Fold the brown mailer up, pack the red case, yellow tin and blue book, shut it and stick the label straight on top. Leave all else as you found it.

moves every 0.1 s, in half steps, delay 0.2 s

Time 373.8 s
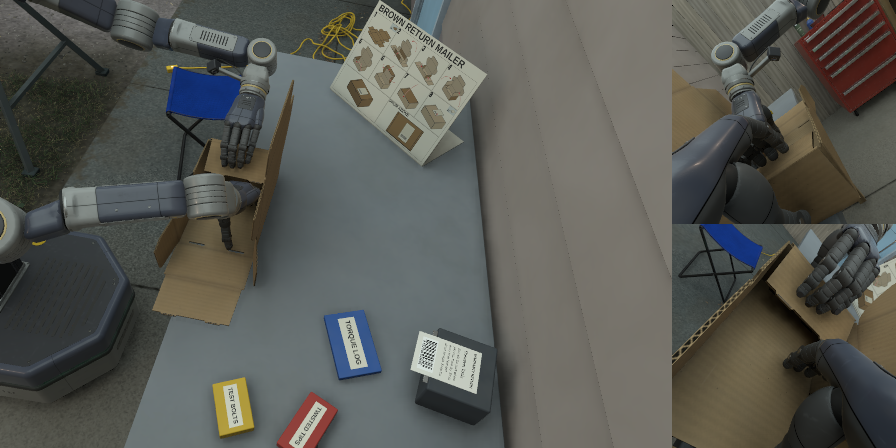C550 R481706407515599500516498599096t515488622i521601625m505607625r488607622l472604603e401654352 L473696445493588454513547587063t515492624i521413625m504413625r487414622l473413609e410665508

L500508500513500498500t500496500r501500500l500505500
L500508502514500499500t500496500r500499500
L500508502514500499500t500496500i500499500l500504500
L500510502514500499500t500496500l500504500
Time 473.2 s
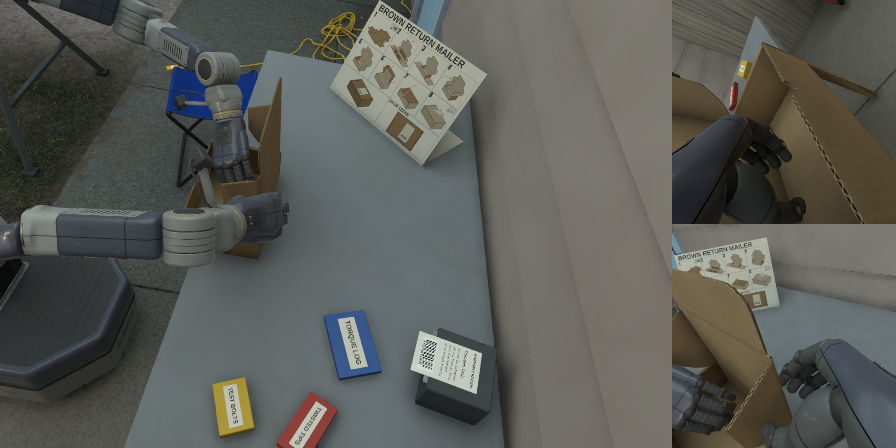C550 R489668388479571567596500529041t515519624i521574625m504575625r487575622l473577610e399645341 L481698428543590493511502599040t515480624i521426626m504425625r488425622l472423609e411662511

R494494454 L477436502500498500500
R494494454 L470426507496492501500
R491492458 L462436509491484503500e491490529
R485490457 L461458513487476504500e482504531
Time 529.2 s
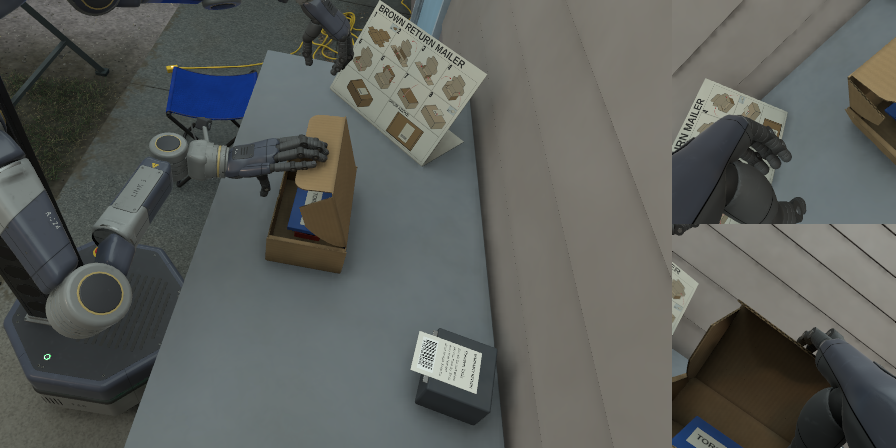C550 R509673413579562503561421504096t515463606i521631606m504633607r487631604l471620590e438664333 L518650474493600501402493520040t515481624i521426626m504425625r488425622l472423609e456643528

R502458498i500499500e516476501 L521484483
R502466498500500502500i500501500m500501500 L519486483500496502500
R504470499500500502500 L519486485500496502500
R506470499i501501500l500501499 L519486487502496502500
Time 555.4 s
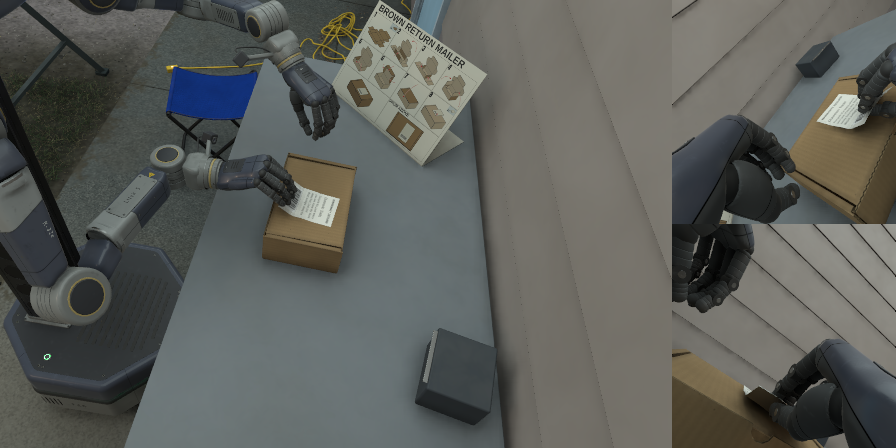C550 R506684413584553488553415493000t515540624i521550625m505549625r487546622l473549609e422687346 L515674448522595479430530565011t515466624i521440625m504439625r488439622l472437609e440657535

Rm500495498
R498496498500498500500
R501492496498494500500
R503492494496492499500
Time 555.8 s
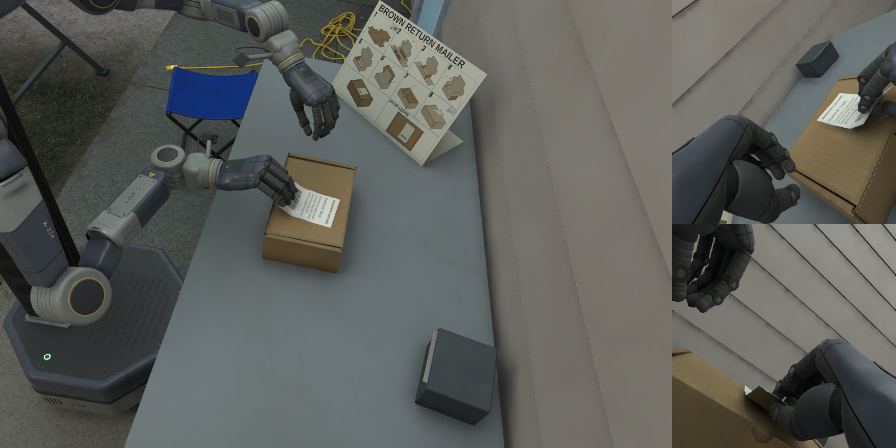C550 R506684413584553488553415493000t515540624i521550625m504549625r488546621l473549609e422687346 L515674448522595479430530565011t515466624i521440625m504440626r488439622l472437609e440657535

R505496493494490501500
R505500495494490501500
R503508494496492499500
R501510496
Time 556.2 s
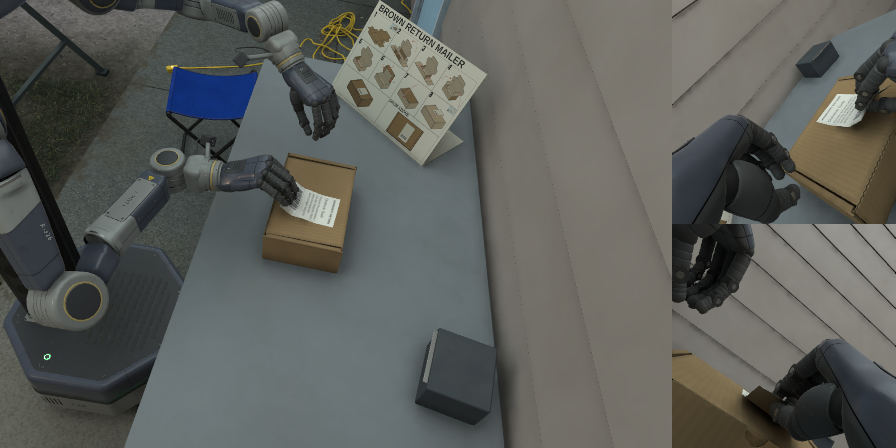C550 R507683412584553491553415498000t515540624i521551625m503549625r488545620l473549609e422685343 L515674448522595479430530565011t515466624i521440625m504440626r488439622l472437609e440657535

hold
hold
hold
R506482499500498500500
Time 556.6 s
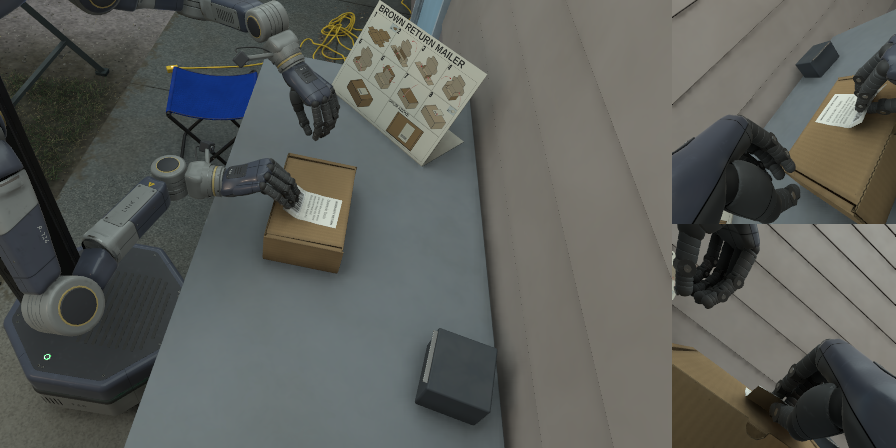C550 R508685412585553493553415502000t515540624i521551625m503549625r488546620l473549609e422684340 L515674448522595479430530565011t515466624i521440625m504440626r488439622l472437609e440657535

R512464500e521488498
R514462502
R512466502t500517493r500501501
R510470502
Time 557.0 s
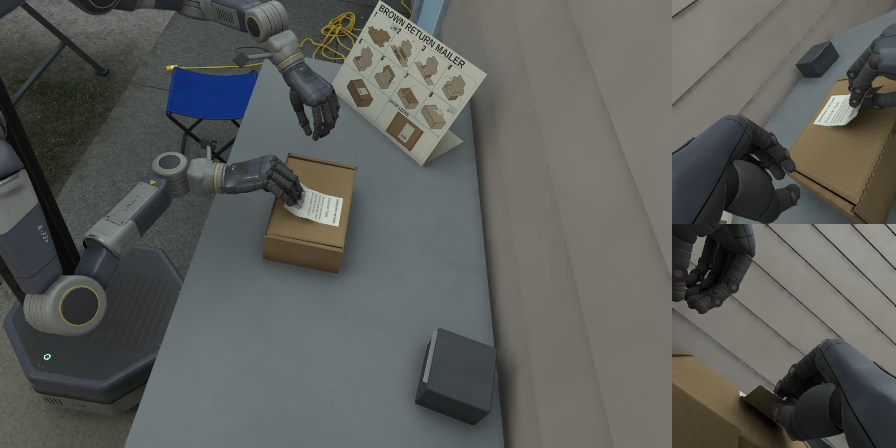C550 R509681412585553494553415502000t515540624i521551625m503549625r488544620l473549609e424682340 L515674448522595479430530565011t515466624i521440625m504440626r488439622l472437609e440657535

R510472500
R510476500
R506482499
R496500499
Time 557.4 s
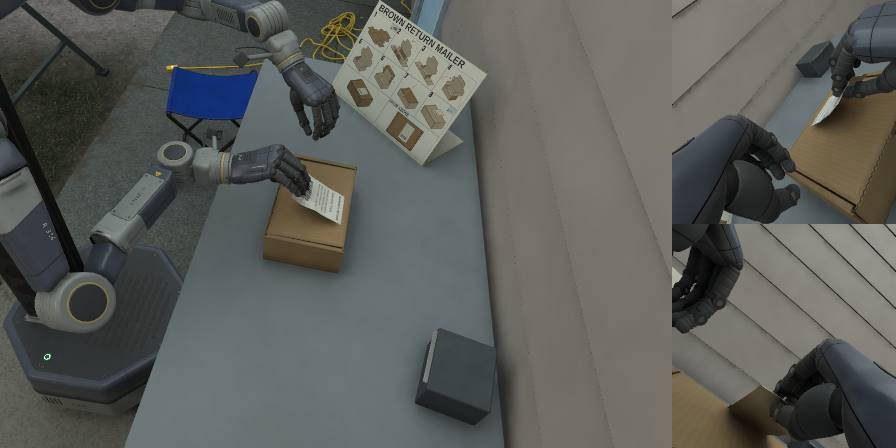C550 R512675412585553494553415502000t515540624i521551625m503549625r488545621l473549609e427681341 L515674448522595479430530565011t515466624i521440625m504440626r488439622l472437609e440657535

R486520500
R482528497
R484526497
R486526498e491502494
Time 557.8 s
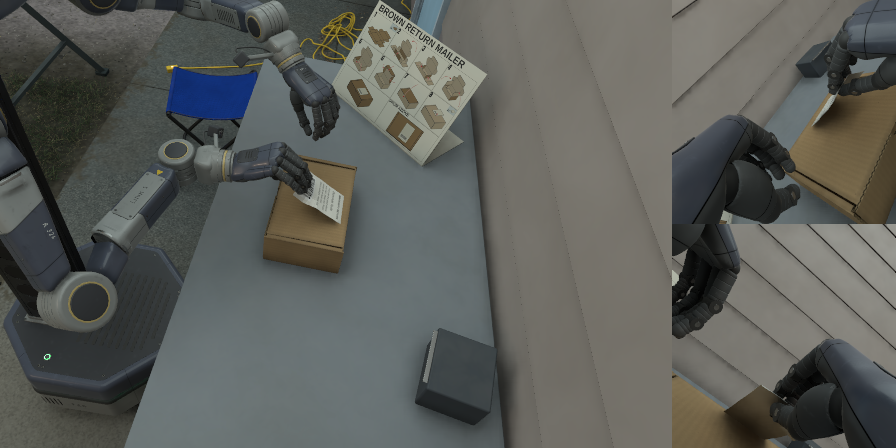C550 R512675412585553494553415503000t515540624i521551625m503549625r488545621l473549609e426681341 L515674448522595479430530565011t515466624i521440625m504440626r488439622l472437609e440657535

R486528498
R486526498
R488524498
R492514499
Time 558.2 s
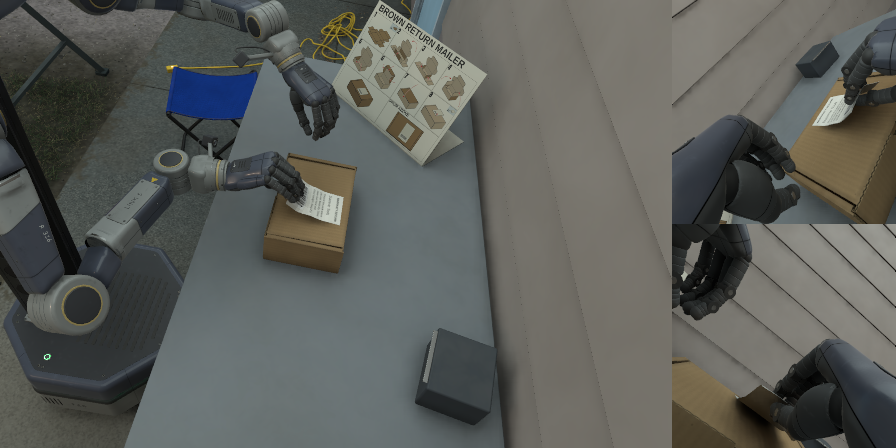C550 R509681412585553494553415503000t515540624i521551625m503549625r488545621l473549609e424682340 L515674448522595479430530565011t515466624i521440625m504440626r488439622l472437609e440657535

hold
Rt499517494r500498499
hold
L499500496
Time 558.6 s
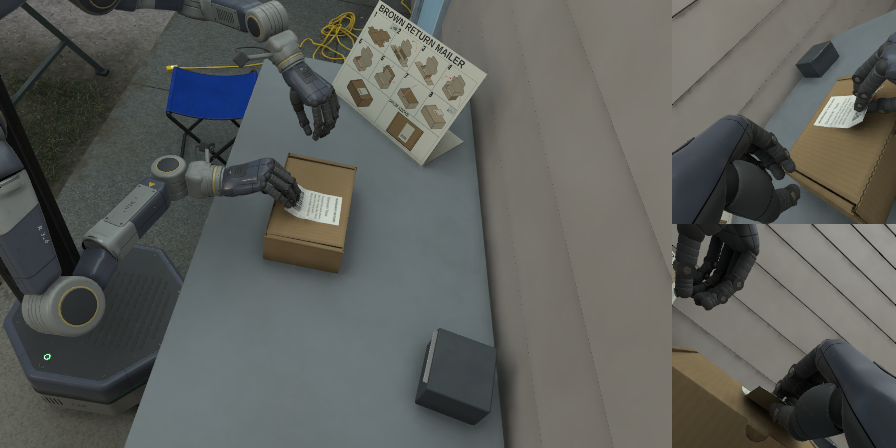C550 R508684412585553494553415502000t515540624i521550625m503549625r488546621l473549609e422683340 L515674448522595479430530565011t515466624i521440625m504440626r488439622l472437609e440657535

L505502481502508502500
L513504462507516505500
L520506443511524508500
Rt499517493i499490496r501497498 L527508430512530510500
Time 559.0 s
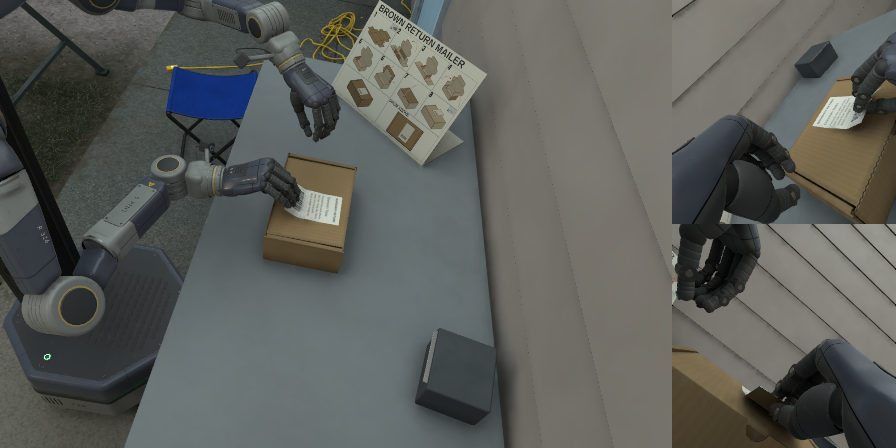C550 R508684412585553494553415503000t515540624i521551625m503549625r488546621l473549609e422683340 L516675446521595479431530567011t515466624i521440625m504440626r488439622l472437609e442656534

L530510424514532511500e579460433
L528510424514532511500e575460422
L525508427512530510500e564470416
L524508433510528510500e552478414
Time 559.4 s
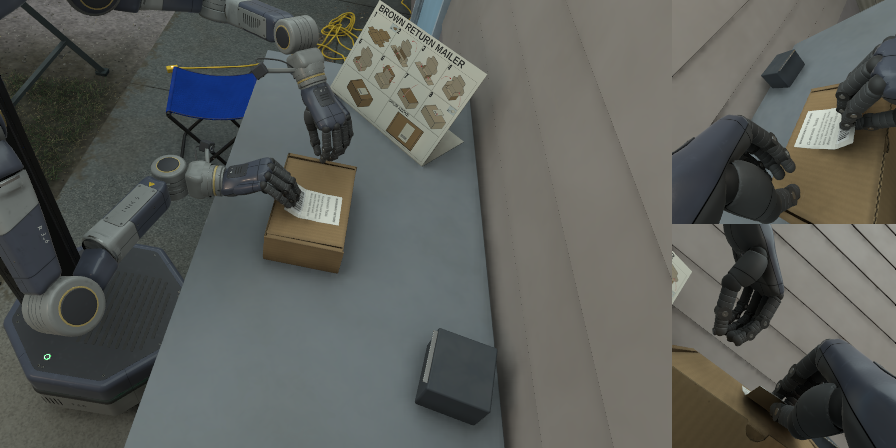C550 R508684412585553494553415503000t515540624i521551625m503549625r488546621l473549609e422683340 L522677432510598485445518582011t515466624i521440625m504440626r488439622l472437609e458649522

L517512448509522508500e537484427
L510518465505514505500
L503526484
R498500500 L499532496500502500500
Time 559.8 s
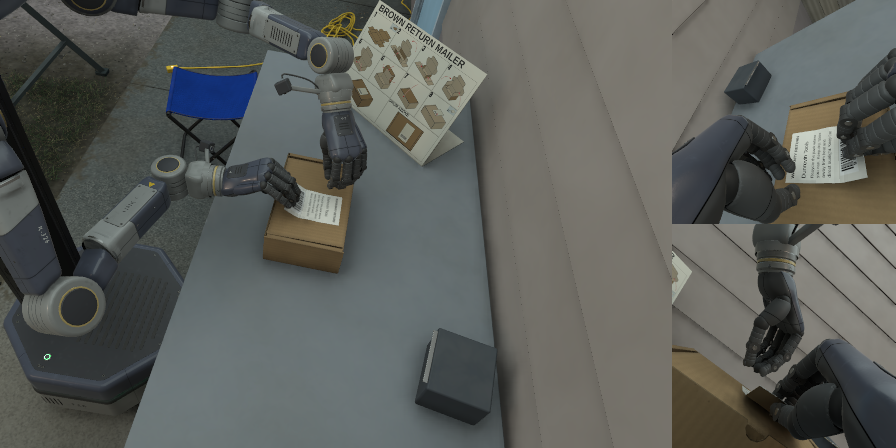C550 R508684412585553494553415503000t515540624i521551625m503549625r488546621l473549609e422683340 L527680418499600493463506593011t515466624i521440625m504440626r488439622l472437609e469643505

L500530502
L498524500
L498514500
hold
